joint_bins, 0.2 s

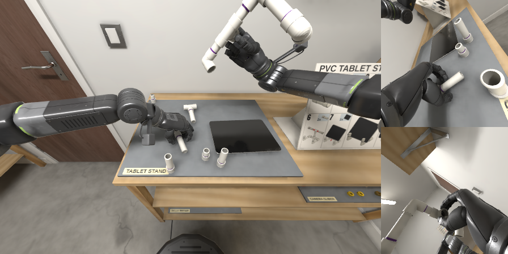R joints 119 36 -123 69 -118 -77 -31, 564 -111 346, -61 69 40, 79 47 39, 19, tips 15 29 124, 23 63 125, 8 64 124, -11 43 56, -22 42 51. L joints 108 42 -96 112 90 -46 1, 483 41 26, 11 -3 -99, -34 94 -6, 39, tips 15 -20 124, 24 -74 125, 7 -74 125, -10 -41 62, -21 -39 56. Torso joints 176. Base. Head 0 35. Camera 170 0 408, 71 0 -71, 0 -100 0

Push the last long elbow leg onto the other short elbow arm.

127 128 129 128 128 127 127 10 128 128 128 128 128 128 128 128 128 128 128 128 128 128 128 128 128 128 128 128 128 128 105 128 128 128 128 128 128 128 128 128 128 128 129 128 128 129 128 128 128 128 128 128
